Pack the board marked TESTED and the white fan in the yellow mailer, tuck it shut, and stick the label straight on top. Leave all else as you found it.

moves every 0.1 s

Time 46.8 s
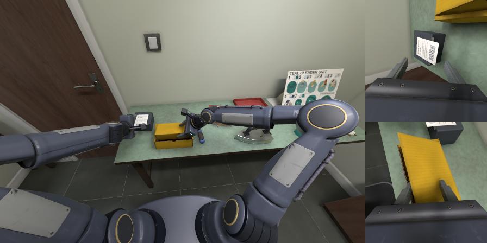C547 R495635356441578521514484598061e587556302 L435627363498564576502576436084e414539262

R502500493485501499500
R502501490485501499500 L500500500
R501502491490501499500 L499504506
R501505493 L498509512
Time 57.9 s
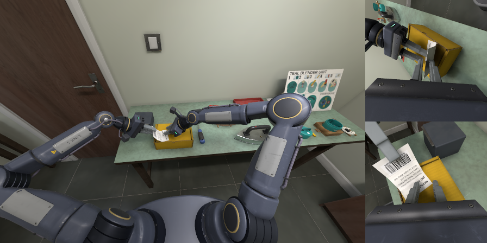C548 R477638360432571520529501596030e577560313 L463627349573564525440577479014e371591273

R529462490501503501540e526486468 L498487477500487500540
R534469489500503501540 L498488478500488500540
R533476490500503501527 L498488480500488500540
R532481490500503501500 L498488481500488500535
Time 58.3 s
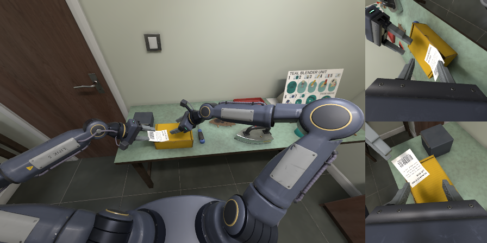C547 R490625356432570524533500594080e587554299 L461622341566564539444577468059e372579258

R529485490500503501500 L498489482500489500500
R528487491501503501500 L498491483500491500500
R526489492501503501500 L499495489500495500500
R524491493500503500500 L500498496
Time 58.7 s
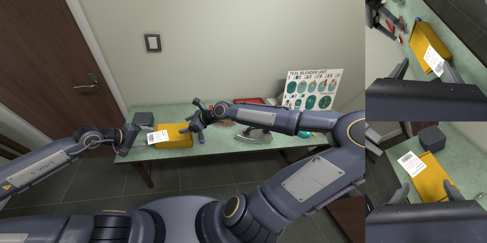C547 R501619353433568528538500593080e593550286 L460618334561564547449577461080e375572247

R522492494500503500500e508497476
R520493493500502501500
R513495495
R505498498
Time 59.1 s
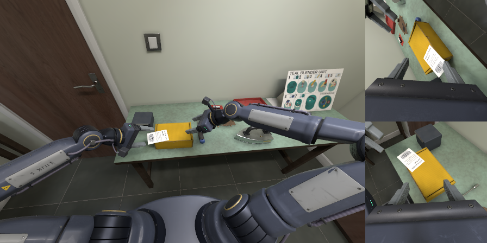C547 R509616350433568530541500591080e596549277 L460618334561564547449577461080e375572247

hold
hold
R492504503500499499460 L492504505500505500500
R484510508500497499460 L485509512500511500500
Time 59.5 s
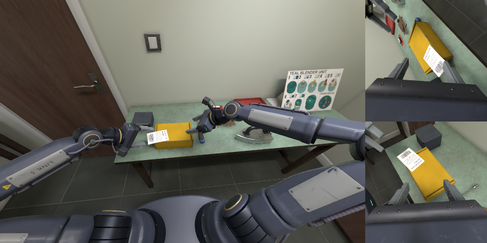C547 R508617351433568529540500592080e595550279 L459619336562564545448577463080e373575249

R478515513500496499460 L481514516500515500500
R477518514500495499500 L483515517500516500500
R473521514500494499461 L487516517500517500500
R470524515500494498500 L494517517500516500500
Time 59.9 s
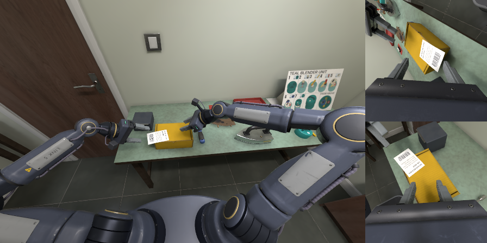C547 R498625357432569524533500594040e593555295 L452625343571564530441577476080e367593260

R470529512499495498500 L507521516500512500500
R475531507500497499500 L519524513500507501500
R485528503 L521520508
R493520500 L517513504
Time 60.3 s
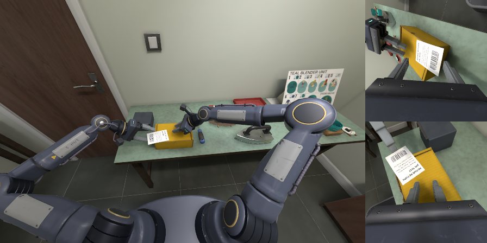C547 R488637361432571520528500596030e585561309 L457634348574564520438577483080e368601273

R498510499e500508508 L509506500
R500502499500500500500e502505504
L500500500
hold
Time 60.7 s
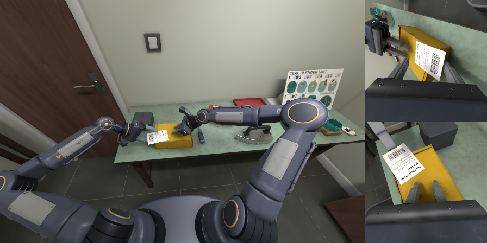C547 R487640361432571520528500596030e585563311 L459636349574564521438577483080e369602275

hold
hold
L500499499500500500496
hold
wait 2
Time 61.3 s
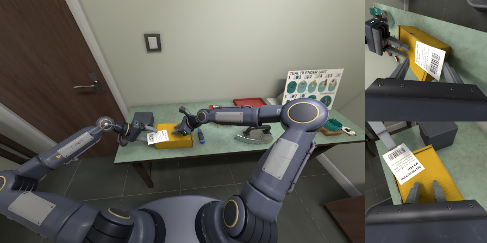C547 R487640361432571520528500596030e585563311 L459636349574564521438577483076e369602275

L501499499500500500496
hold
L501499499500500500496
hold
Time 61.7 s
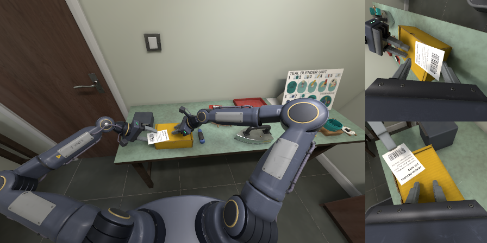C547 R487640361432571520528500596030e585563311 L459636349574564521438577483068e369602275

L500499499500500500496
hold
L500499500501500500496
hold
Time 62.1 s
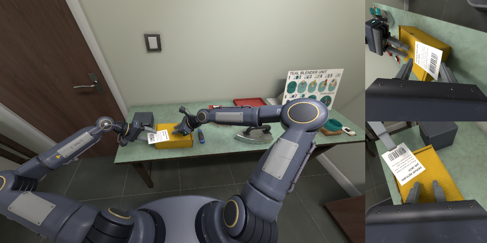C547 R487640361432571520528499596030e585563311 L459636349574564521438577483060e369602275

L501500500500500500496
hold
L502500499500500500496
hold
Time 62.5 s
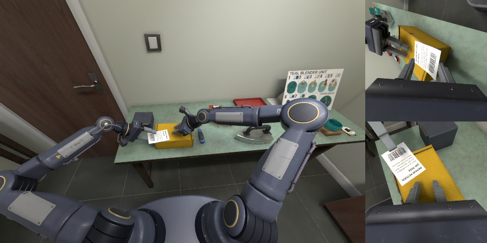C547 R487640361432571520528499596030e585562311 L459636349574565521438576483053e369602275

L502499499500500500496
hold
L501499500500500499496
L500500499
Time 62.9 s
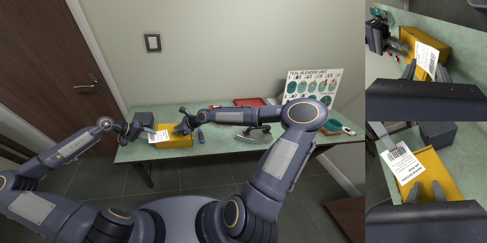C547 R487640361432571520528499596030e585562311 L459636349574564521438577482045e369602275

L500500499500500500496
hold
L501499499500500500496
L500499499
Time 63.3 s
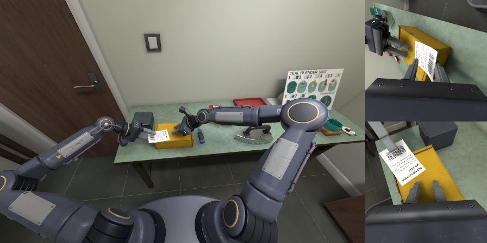C547 R487640361432571520528499596030e585563311 L459636349574564521438577482037e369602275

L500499499501500500496
hold
L501499499500500500496
hold
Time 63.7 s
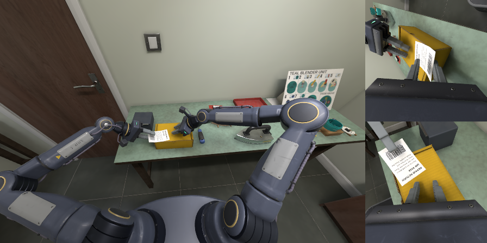C547 R487640361432571520528499596030e585563311 L459636349574564521438577483029e369602274

L500499500500500500496
hold
L501500499500500500496
hold
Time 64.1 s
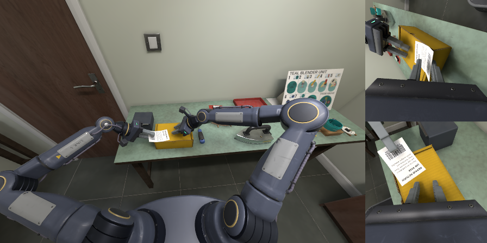C547 R487640361432571520528499596030e585563311 L459636349574564521438577483021e369602275

L500499499500500500496
L500499499
L500499499500500500496
hold
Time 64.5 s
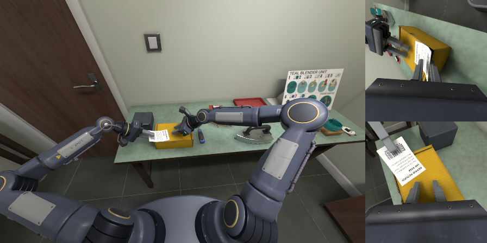C547 R487640361432571520528499596030e585563311 L459636349574564521438577483013e369602275

L500499499500500500497
hold
L501500500500500500497
hold
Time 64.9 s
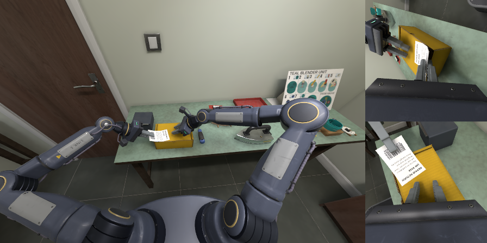C547 R487640361432571520528499596030e585563311 L459636349574564521438577483003e369602275

L501499499500500500497
L500499499
L501496499e501494500
L504490500
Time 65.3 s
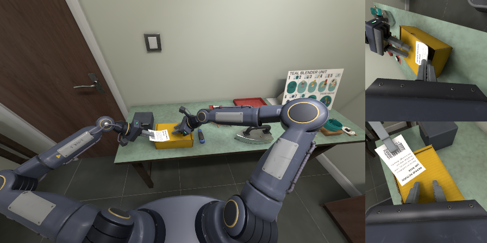C547 R487640361432571520528499596030e585562311 L460635349574564521439577483000e369601275

L507485501
L508483501
L507483501
R502502499 L506481501501500500500
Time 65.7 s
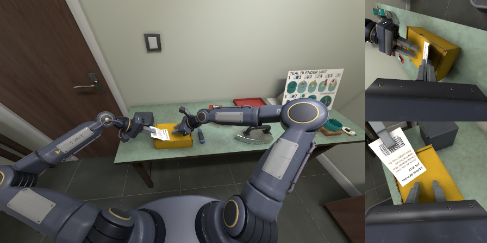C547 R487640361432571520528500596030e585563311 L463629350574564521438577483000e370597277

L505482500
L505482500
L504482500
L504483501
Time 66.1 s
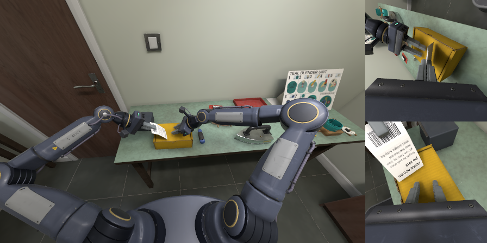C547 R487640361432570520528500596030e585563311 L464621351574564521438577483000e372594278

L503487500
L502493499
hold
hold
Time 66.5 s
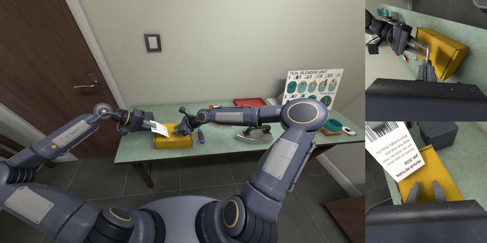C547 R487640361432570520528500596030e585563311 L465619351574564521438577483000e373592278

L501499500
hold
R510493500
R524479501
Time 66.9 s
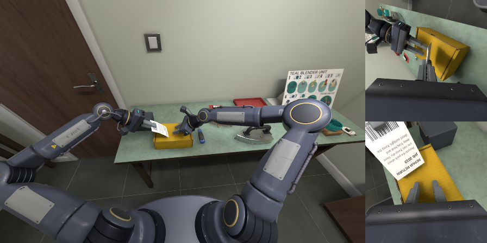C547 R489638361432571520528500596030e586562310 L465619351574564521438577483000e373592278

R536471502 L508499502500502500500
R543475502 L520499508500507500500
R542485503 L530501514500510501500e518503538
R534492502 L533501515500511501500e522503540
